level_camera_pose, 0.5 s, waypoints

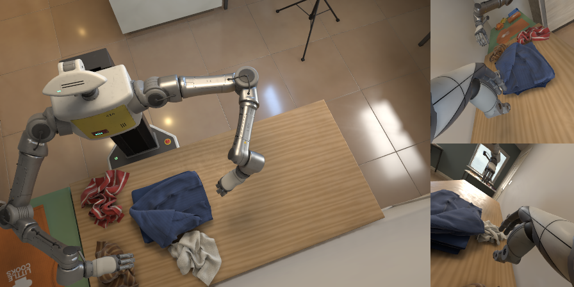R -386 1450 -21, 38 92 8, 91 -38 13, 49, tips 13 18 134, 25 83 135, 7 84 135, -11 84 131. L 55 1407 296, 0 100 0, 82 0 58, 30, tips 15 -28 134, 25 -74 135, 6 -74 135, -11 -75 132. Base. Camera 2459, 0 94 33, 100 0 0
R403862245538592508591462513049t500500500i500500500m500500500r500500500 L514852324500600500582500558030t500500500i500500500m500500500r500500500 B500500500

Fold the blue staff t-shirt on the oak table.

R422876253562568539559427535049 Lt500500501i500501501
